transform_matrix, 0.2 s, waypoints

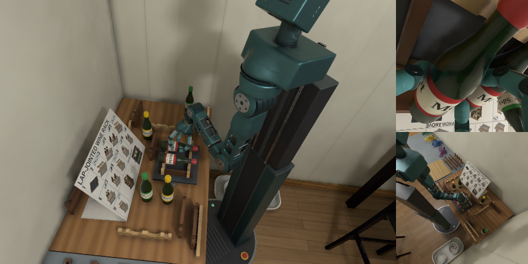R 190 -294 98, 47 18 -86, 43 81 40, 50, tips 0 -47 152, 24 14 150, -22 13 149. Base. Camera 568 420 1026, -40 -58 -71, -87 49 10
matrix: -0.769 0.429 0.474 0.190 0.560 0.809 0.176 -0.294 -0.308 0.401 -0.863 0.098; gripper: 0.050; thumb: 0.000 -0.047 0.152; index: 0.024 0.014 0.150; middle: -0.022 0.013 0.149
base: 0.000 0.000 0.000

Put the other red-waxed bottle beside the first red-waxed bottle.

matrix: -0.769 0.430 0.474 0.190 0.560 0.810 0.173 -0.294 -0.309 0.398 -0.863 0.094; gripper: 0.036; thumb: 0.000 -0.003 0.135; index: 0.005 -0.013 0.135; middle: -0.018 -0.009 0.143
